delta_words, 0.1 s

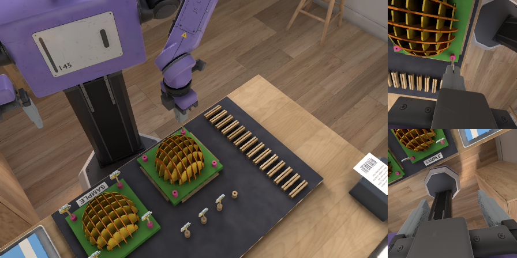R -383 545 377, 0 100 0, -90 0 -44, 94. L -42 720 540, 3 100 2, -64 0 77, 1. Base. Camera 847, -1 82 57, 100 1 0

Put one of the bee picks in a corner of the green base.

R right 0 L down 7 tipaway 0 close 1 B500500500
